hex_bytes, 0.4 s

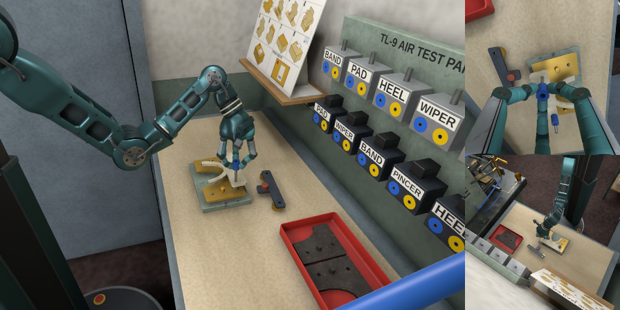R 16 512 698, 0 100 0, -88 0 48, 17, tips 0 -17 152, 15 8 152, -14 8 152. Base. Camera 655, 1 57 82, 100 -1 0

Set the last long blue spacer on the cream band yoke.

7FB801829800800800FC9800800800800800800800800800800800800
